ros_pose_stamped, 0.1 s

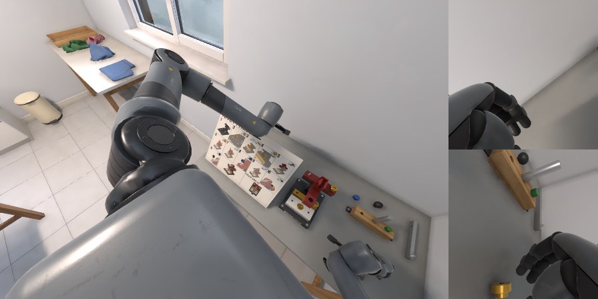R 464 -321 829, -18 -51 -84, 94 -34 0, 42, tips 16 18 124, 26 76 125, 6 76 125, -13 40 67. L 576 321 976, -7 18 -98, -94 -34 1, 35, tips 16 -21 124, 26 -72 125, 6 -73 125, -13 -40 67. Base. Head 50 55. Camera 96 55 1534, 37 44 -82, 77 -64 0
right_pose: {position: {x: 0.4639, y: -0.3211, z: 0.8286}, orientation: {x: 0.787, y: 0.549, z: -0.230, w: 0.161}}
right_gripper: {position: 0.0415}
right_thumb: {thumb_x: 0.0165, thumb_y: 0.0180, thumb_z: 0.1237}
right_index: {index_x: 0.0262, index_y: 0.0759, index_z: 0.1251}
right_middle: {middle_x: 0.0056, middle_y: 0.0762, middle_z: 0.1249}
right_ring: {ring_x: -0.0131, ring_y: 0.0403, ring_z: 0.0668}
left_pose: {position: {x: 0.5759, y: 0.3207, z: 0.9756}, orientation: {x: -0.815, y: 0.571, z: 0.080, w: 0.053}}
left_gripper: {position: 0.0345}
left_thumb: {thumb_x: 0.0165, thumb_y: -0.0215, thumb_z: 0.1236}
left_index: {index_x: 0.0258, index_y: -0.0724, index_z: 0.1246}
left_middle: {middle_x: 0.0056, middle_y: -0.0726, middle_z: 0.1247}
left_ring: {ring_x: -0.0131, ring_y: -0.0403, ring_z: 0.0669}
base: {forward: 0.0000, left: 0.0000, turn_left: 0.000}
head: {pan: 0.877, tilt: 0.959}

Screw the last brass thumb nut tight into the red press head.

right_pose: {position: {x: 0.4653, y: -0.3208, z: 0.8289}, orientation: {x: 0.816, y: 0.490, z: -0.263, w: 0.158}}
right_gripper: {position: 0.0417}
right_thumb: {thumb_x: 0.0166, thumb_y: 0.0184, thumb_z: 0.1238}
right_index: {index_x: 0.0261, index_y: 0.0754, index_z: 0.1251}
right_middle: {middle_x: 0.0056, middle_y: 0.0758, middle_z: 0.1248}
right_ring: {ring_x: -0.0132, ring_y: 0.0403, ring_z: 0.0665}
left_pose: {position: {x: 0.5761, y: 0.3209, z: 0.9755}, orientation: {x: -0.815, y: 0.571, z: 0.080, w: 0.053}}
left_gripper: {position: 0.0344}
left_thumb: {thumb_x: 0.0166, thumb_y: -0.0216, thumb_z: 0.1237}
left_index: {index_x: 0.0262, index_y: -0.0723, index_z: 0.1246}
left_middle: {middle_x: 0.0056, middle_y: -0.0729, middle_z: 0.1250}
left_ring: {ring_x: -0.0131, ring_y: -0.0403, ring_z: 0.0670}
